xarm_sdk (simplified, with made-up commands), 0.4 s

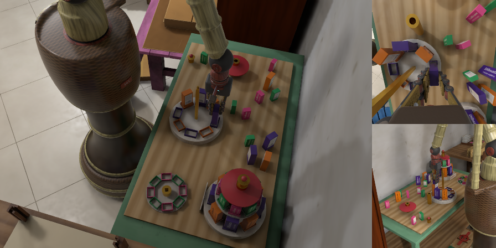R 549 158 902, 2 1 -100, 91 40 2, 23. Base. Camera 956 -513 1986, -35 42 -84, 76 65 0
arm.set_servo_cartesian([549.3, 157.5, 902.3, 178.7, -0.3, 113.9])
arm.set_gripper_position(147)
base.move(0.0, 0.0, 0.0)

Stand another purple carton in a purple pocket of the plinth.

arm.set_servo_cartesian([549.7, 158.1, 895.0, 178.7, -0.3, 113.9])
arm.set_gripper_position(135)
base.move(0.0, -0.1, 0.0)
